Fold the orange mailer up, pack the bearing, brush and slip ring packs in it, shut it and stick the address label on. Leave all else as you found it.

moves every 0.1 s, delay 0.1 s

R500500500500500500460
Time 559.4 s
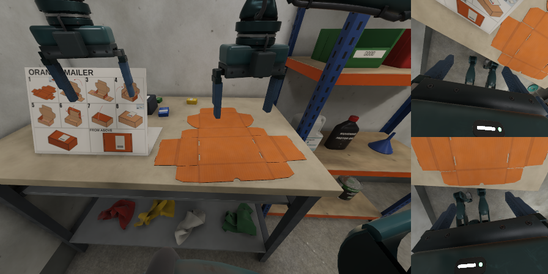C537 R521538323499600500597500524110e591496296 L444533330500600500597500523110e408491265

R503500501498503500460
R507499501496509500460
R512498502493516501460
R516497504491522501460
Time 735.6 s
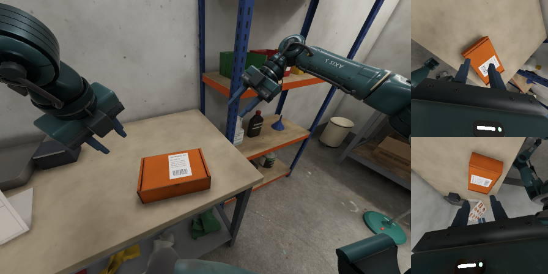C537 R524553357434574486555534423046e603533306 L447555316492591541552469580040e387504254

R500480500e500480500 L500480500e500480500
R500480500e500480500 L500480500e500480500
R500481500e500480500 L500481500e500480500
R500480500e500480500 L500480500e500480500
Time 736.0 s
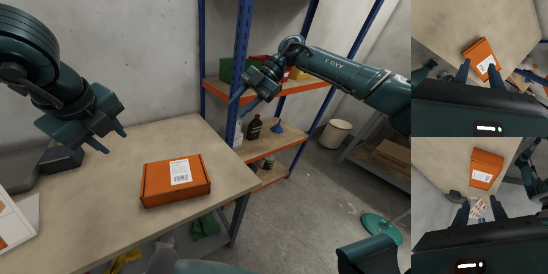C537 R524553357434574486555534423046e603533306 L447555316492591541552469580040e387503254

R500480500e500480500 L500480500e500480500
R500480500e500480500 L500480500e500480500
R500481500e500481500 L500481500e500480500
R500482500e500481500 L500482500e500481501
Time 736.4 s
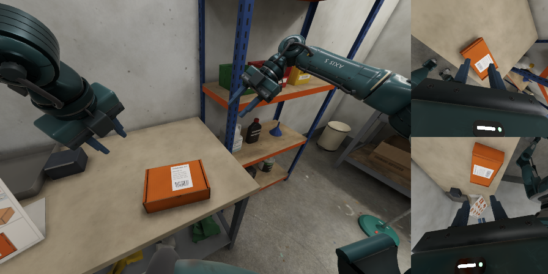C537 R524553357434574486555534423046e603532306 L447555316492591541552469580040e387502254

R500486500e501482500 L500486500e499482501
R500491500e501487499 L500491500e499487501
hold
hold
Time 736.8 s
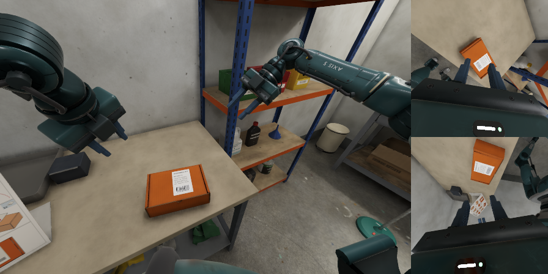C537 R524555357434574486555534423046e604533306 L447557316492591541552469580040e387503255

hold
hold
hold
B500500501
B501502508
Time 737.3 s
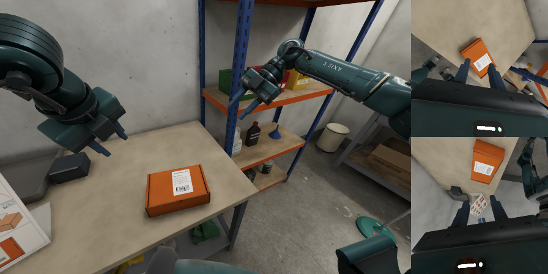C537 R524555357434574486555534423046e604533305 L447557316492591541552469580040e387503255

B502506520
B504510534
B505513546
B506516557
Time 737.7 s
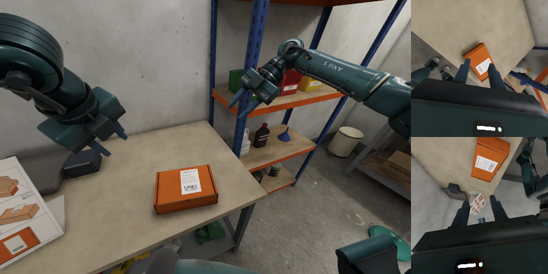C537 R524555357434574486555534423046e606533304 L447557316492591541552469580040e388503256

B506518566
B507520573
B507522577
B507522578
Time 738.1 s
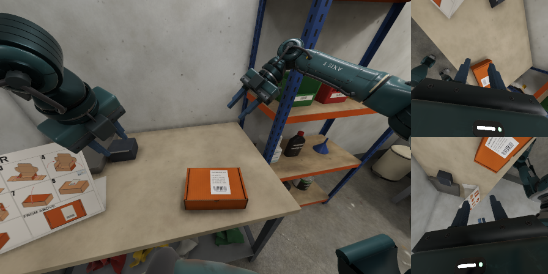C537 R524555357434574486555534423046e607533302 L447557316492591541552469580040e389503258

B507522577
B507520573
B506518566
B505516558
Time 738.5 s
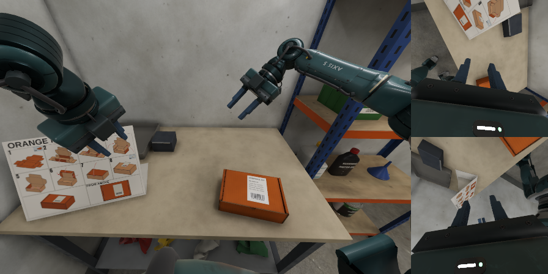C537 R524555356434574485555533423046e604532305 L447557316492591541552469580040e387503254

B505513547
B504510535
B502506522
B501503510
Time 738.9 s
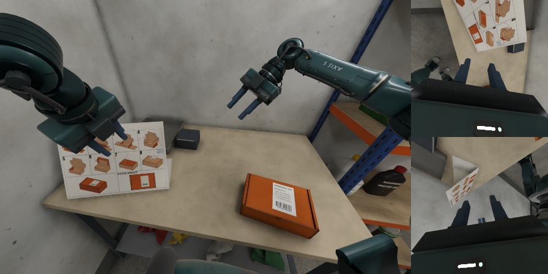C537 R524555356435574486555533423046e604532305 L447557316492591541552469580040e387503254

B502501509
B505503518
B509505533
B512508547
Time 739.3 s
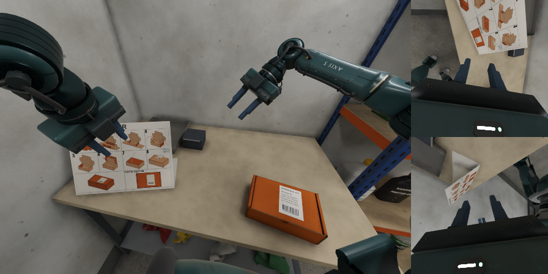C537 R524555357434574486554534423046e604533304 L447557316492591541552469580040e387503256

B514510558
B516512566
B518513573
B519514577
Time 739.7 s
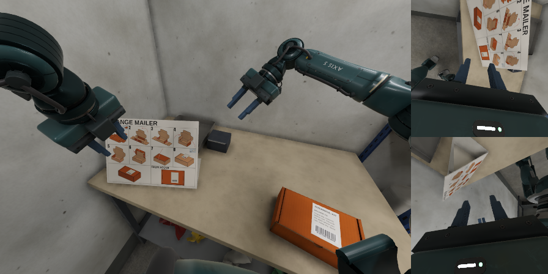C537 R524555357434574486555534423046e603533306 L447557316492591541552469580040e387503255

B519514578
B518513576
B517513573
B516512566
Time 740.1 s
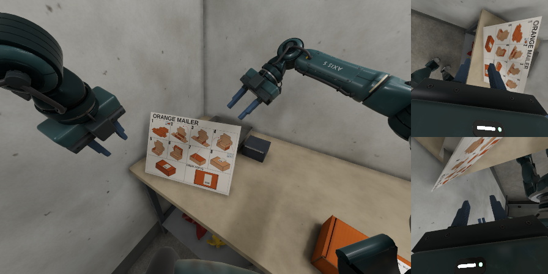C537 R524555356434574485555533423046e607532302 L447557316492591541552469580040e389503257

B515510558
B512508547
B509506535
B505503522
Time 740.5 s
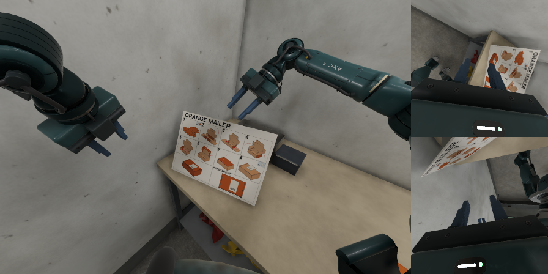C537 R524555356434574485555533423046e604532305 L447557316492591541552469580040e387503254

hold
hold
hold
hold
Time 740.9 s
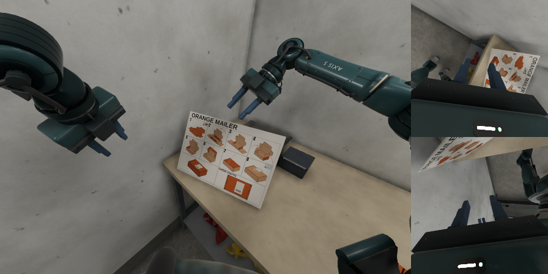C537 R524555357434574486555534423046e603533306 L447557316492591541552469580040e387503255

hold
R501502504496504499500 L493501496498504500500
R504505508492509498500 L487501490495509501500
R505507513488515497500 L477501484492515502500
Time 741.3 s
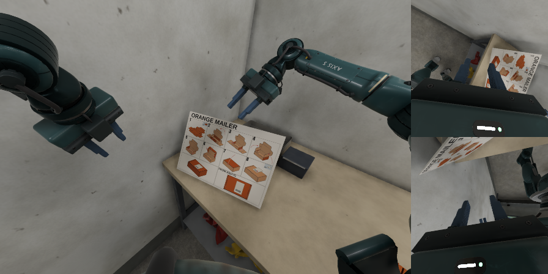C537 R524556358434574485550529418046e603533306 L445557314494592538557472577040e384505252

R506509516485519497500 L471501480489519502500
R506510518483520496500 L468502477488521502500
R507511518483520496500 L468502477488521502500
R507510519483521496500 L467501477488521503500
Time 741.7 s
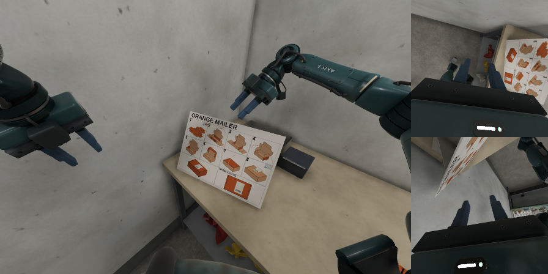C537 R527560365434574486526505404046e600533308 L432557305500597524578485561040e376513242

R507510519483521496500 L467501477488522503500e489512479
R507510518483521496500 L467501477488522503500
R507511518483521496500 L468501478488520503500
R507511518483521496500 L474501482490517502500
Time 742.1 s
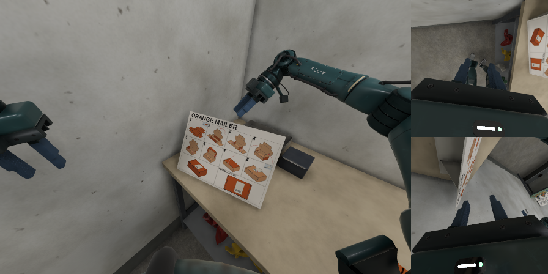C537 R530564372434574487499483402046e597533310 L420558297501600509592495539040e372517236

R507510519483520496500 L481500488493512502500
R508510519483520496500 L489500493496507501500
R507509517483520496500
R506508514486517497500
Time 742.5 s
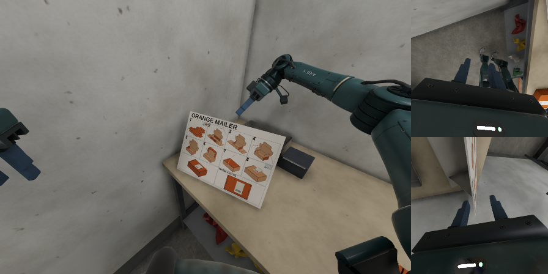C537 R533568380435575488470459414046e591533314 L413558292501600500597500525040e370520232

R504506510490512497500
R502503506495506498500
hold
hold
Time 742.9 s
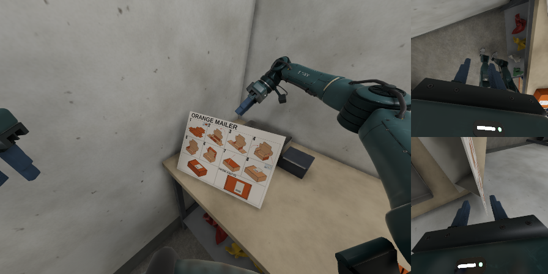C537 R534570383435575487456450425046e586534317 L413558293500600500597500525040e370520232

hold
hold
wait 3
R498505497
R495510494
